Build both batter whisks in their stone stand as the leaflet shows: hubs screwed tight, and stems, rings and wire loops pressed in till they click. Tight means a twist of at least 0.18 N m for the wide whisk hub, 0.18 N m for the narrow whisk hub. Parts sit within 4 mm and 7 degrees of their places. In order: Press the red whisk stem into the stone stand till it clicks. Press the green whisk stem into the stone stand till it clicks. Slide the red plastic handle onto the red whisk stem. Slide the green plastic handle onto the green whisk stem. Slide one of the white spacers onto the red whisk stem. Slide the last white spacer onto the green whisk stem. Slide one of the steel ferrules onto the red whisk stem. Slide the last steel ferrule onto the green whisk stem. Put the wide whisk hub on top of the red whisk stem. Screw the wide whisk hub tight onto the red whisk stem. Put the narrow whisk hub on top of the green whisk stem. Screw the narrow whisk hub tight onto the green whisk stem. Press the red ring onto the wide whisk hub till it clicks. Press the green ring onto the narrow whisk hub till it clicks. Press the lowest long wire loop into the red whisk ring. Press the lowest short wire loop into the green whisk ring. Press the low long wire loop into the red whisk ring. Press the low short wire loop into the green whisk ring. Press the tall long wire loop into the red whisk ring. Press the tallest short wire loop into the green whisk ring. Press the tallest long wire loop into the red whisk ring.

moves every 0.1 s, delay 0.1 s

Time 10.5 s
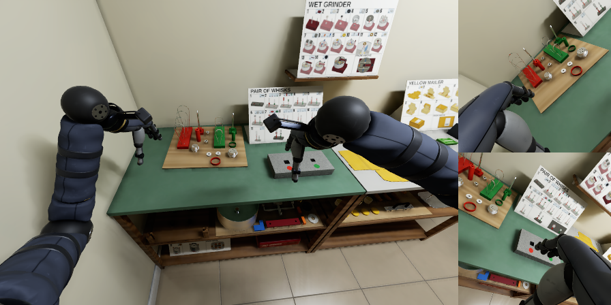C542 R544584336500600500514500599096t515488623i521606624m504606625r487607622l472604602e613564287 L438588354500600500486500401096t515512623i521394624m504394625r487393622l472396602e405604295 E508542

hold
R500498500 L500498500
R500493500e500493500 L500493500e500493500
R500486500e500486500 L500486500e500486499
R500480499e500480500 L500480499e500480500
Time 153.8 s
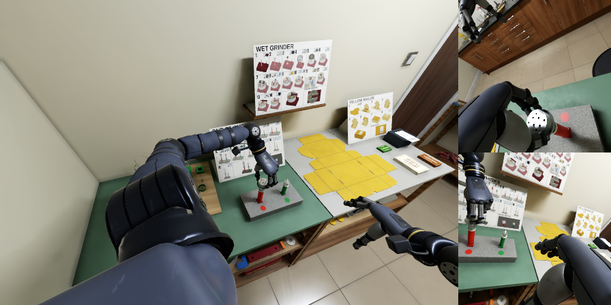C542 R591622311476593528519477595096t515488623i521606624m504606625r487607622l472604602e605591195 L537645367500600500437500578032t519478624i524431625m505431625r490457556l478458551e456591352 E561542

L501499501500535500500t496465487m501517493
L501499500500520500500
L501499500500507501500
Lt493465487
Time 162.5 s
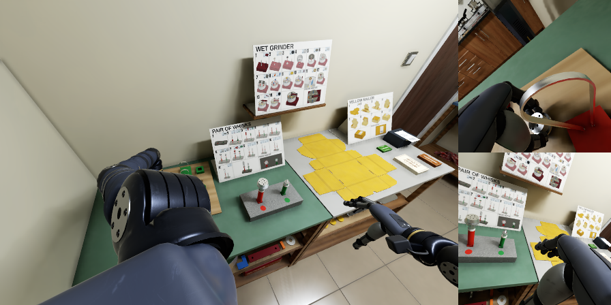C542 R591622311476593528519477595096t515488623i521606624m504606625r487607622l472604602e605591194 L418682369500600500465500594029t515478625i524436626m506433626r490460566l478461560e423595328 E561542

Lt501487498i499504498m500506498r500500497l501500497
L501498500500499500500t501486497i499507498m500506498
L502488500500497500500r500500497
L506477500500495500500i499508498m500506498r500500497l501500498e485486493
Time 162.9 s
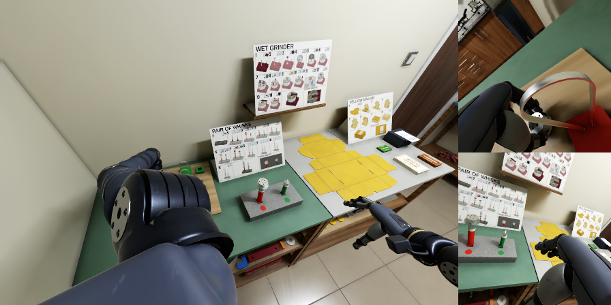C542 R591622311476593527519477595096t515488623i521606624m504606625r487607622l472604602e605591194 L419681369500600500464500593026t515476624i524436626m506435625r490460563l479461557e423595327 E561542

L518469501500490500500l501500498
L530466502500485500500t501487497m500507498r500500497l500500498
L538469502500483499500t501485497i498509498r500500497l500500498
L541474503500482499500t501483496i498509497m499508497l500500498
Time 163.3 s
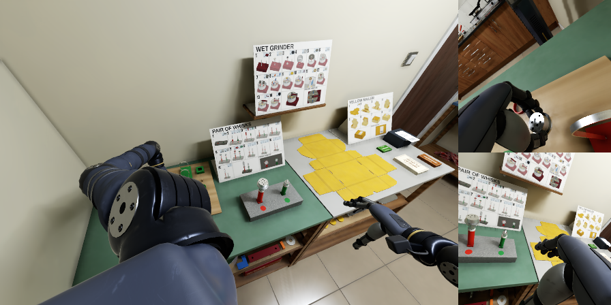C542 R591622311476593528519477595096t515488623i521606624m504606625r487607622l472604602e605591194 L426669370500600500451500587025t515476624i524436626m506436625r491460560l479461555e416590323 E561542

L541479503500481500500t502482496i498510497r500499498l500499498
L541482502499480500500l500499498
L539484502499480499500r499499499e498505492
L538485502500481499500
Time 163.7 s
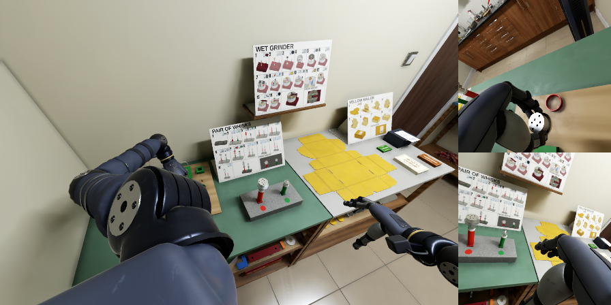C542 R591622311476593527519477595096t515488623i521606624m504606625r487607622l472604602e605591194 L444660371499600500429500570025t515476624i523437626m505436625r491460558l479460552e414591318 E561542

L537487502500481500500r499499499l500499499
L537488502500481500500
L537488502500481499500
L536488502500481499500t501482495r500498499
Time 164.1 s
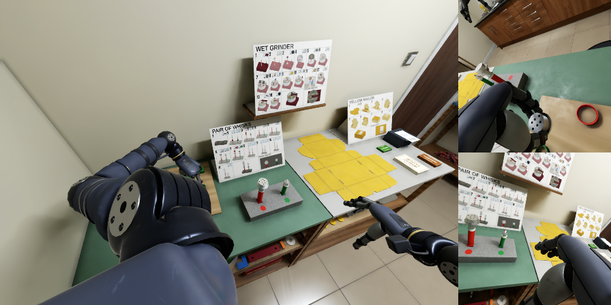C542 R591622311476593527519477595096t515488623i521606624m504606625r487607622l472604602e605591194 L461654372499600500411500547025t515476624i523437626m505436625r490459557l478459551e414594315 E561542

L534489502500481500500
L534489502500481500500
L534488502500481499500
L534489502500481499500e502503500
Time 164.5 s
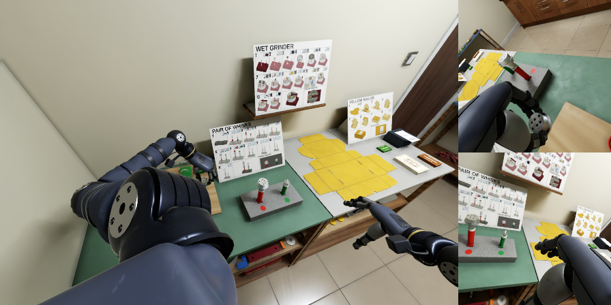C542 R591622311476593527519477595096t515488623i521606624m504606625r487607622l472604602e605590194 L476649373500600500402500519025t515476624i523436626m505436625r490457556l478459551e415597313 E561542

L534489502501481500500
L534489502501481500500
L534489501500481500500
L533489501500481500500
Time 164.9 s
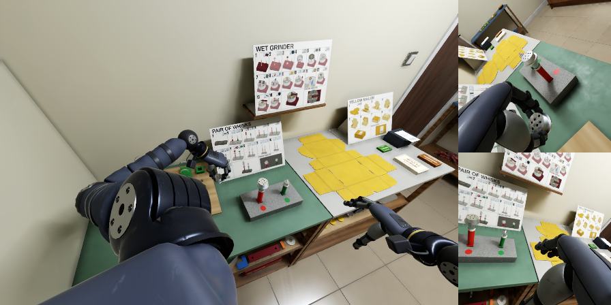C542 R591622311476593527519477595096t515488623i521606624m504606625r487607622l472604602e605591194 L491644374500600500400500491025t515476624i523436626m505436625r490457556l478459551e416598314 E561542

L533488502500481499500
L534488502500481499500
L535489502500481500500
L535489502500481500500
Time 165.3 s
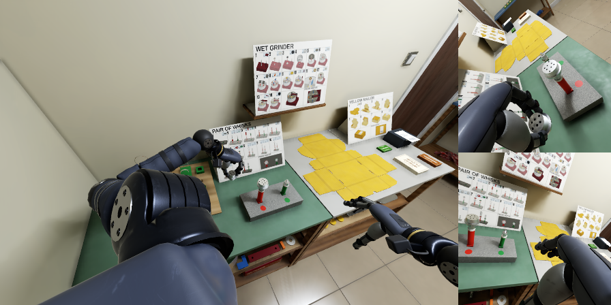C542 R591622311476593527519477595096t515488623i521606624m504606625r487607622l472604602e605591194 L506639375500600500407500463025t515476624i523436626m505436625r490457556l478459551e421600320 E561542

L535489502500481500500
L535489501500480500500
L536488502500480500500
L538488502500481499500
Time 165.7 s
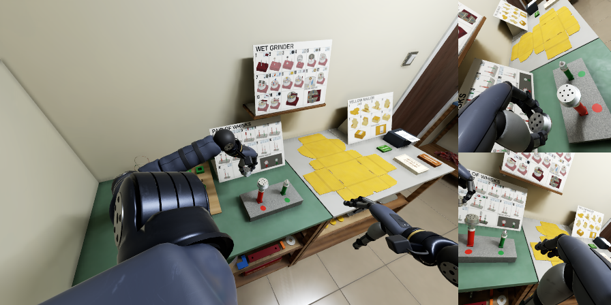C542 R591622311476593527519477595096t515488623i521606624m504606625r487607622l472604602e605591194 L521634375500600500422500438025t515476624i523436626m505436625r490457556l478459551e431603329 E561542

L539488502500481499500
L540489502500481500500
L542491503500481500500
L544494503500481500500
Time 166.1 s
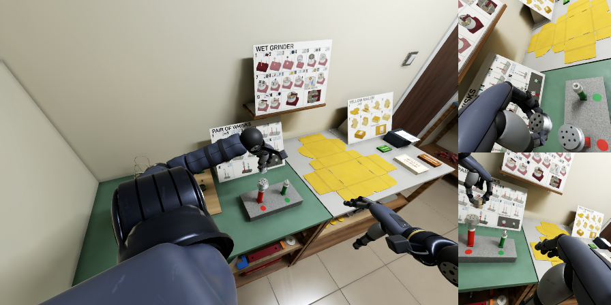C542 R591622311476593527519477595096t515488623i521606624m504606625r487607622l472604602e605591194 L538630377500600500443500418025t515476624i523436626m505436625r490457556l478459551e449605339 E561542

L547499502500481500500
L548506502501482499500
L541521501501483499500
L529534501500485500500
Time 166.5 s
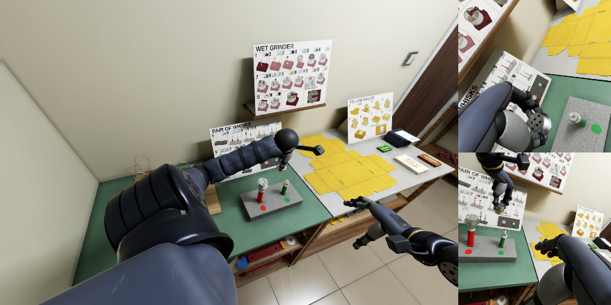C542 R591622311476593527519477595096t515488623i521606624m504606625r487607622l472604602e605590194 L558630378500600500469500405025t515476624i523436626m505436625r490457556l478459551e476611341 E561542

L514535500500490500500
L504529500
L499517500
L498505500
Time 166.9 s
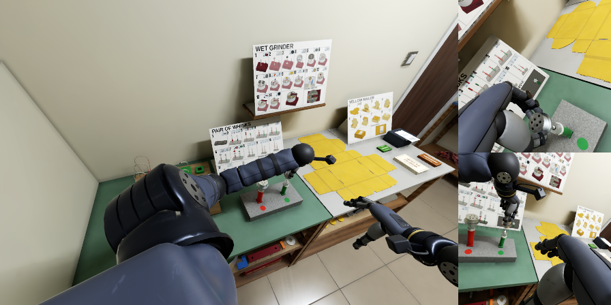C542 R590622311476593527519477595096t515488623i521606624m504606625r487607622l472604602e605591194 L566643378500600500484500401025t515476624i523436626m505436625r490457556l478459551e486615336 E561542

hold
hold
L503501500500499500500
L505502501
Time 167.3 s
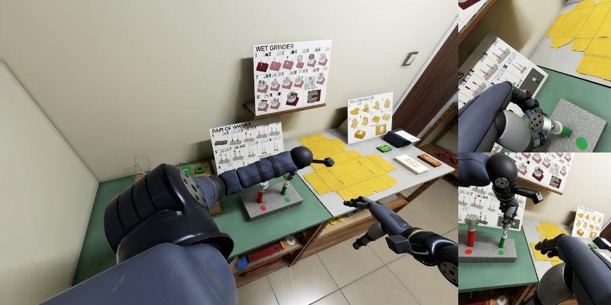C542 R591622311476593528519477595096t515488623i521606624m504606625r487607622l472604602e605591194 L566645378500600500484500401025t515476624i523436626m505436625r490457556l478459551e485616336 E561542

L503503500
L501503500
L500504500
L500503499
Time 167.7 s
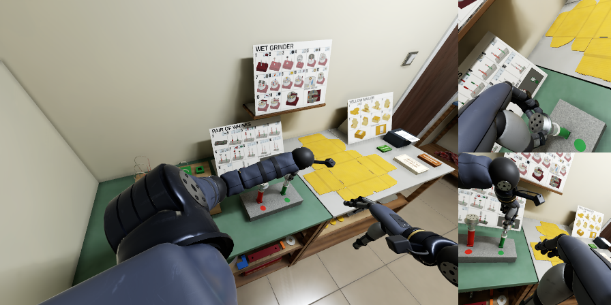C542 R591622311476593527519477595096t515488623i521606624m504606625r487607622l472604602e605590194 L568646379500600500485500401025t515476624i523436626m505436625r490457556l478459551e487616335 E561542

L500504499
L500505500
L500506500
L499508500500503500500
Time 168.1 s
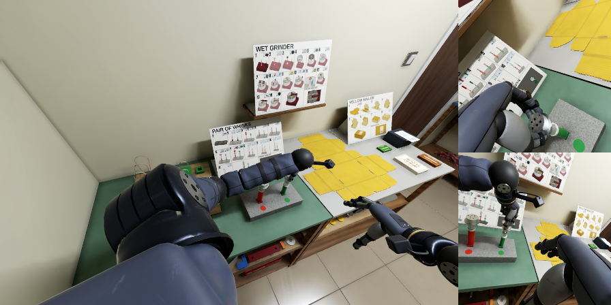C542 R591622311476593528519477595096t515488623i521606624m504606625r487607622l472604602e605591195 L568647379501600500485500401024t515476624i523437626m505436625r490457556l478459551e487616335 E561542

L499508500500515500500
L499508500499527501500
L499506500500533501500
L500501500500533499500
